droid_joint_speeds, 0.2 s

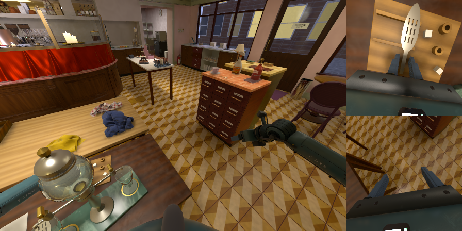R joints 29 61 -33 107 -130 64 28, 531 -349 997, 58 5 -81, 9 -100 0, 89. L joints 12 59 -35 83 -131 54 39, 431 479 790, 27 11 -95, 38 -93 0, 24. Torso joints 496. Base. Head 0 36. Camera 117 0 1439, 81 0 -59, 0 -100 0

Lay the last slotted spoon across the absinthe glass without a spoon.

[0.00, 0.00, 0.00, 0.00, 0.00, 0.00, 0.00, 0.20, 0.00, 0.00, 0.00, 0.00, 0.00, 0.00, 0.00, 0.98, 0.000, 0.000, 0.000, 0.00, 0.00, 0.00]
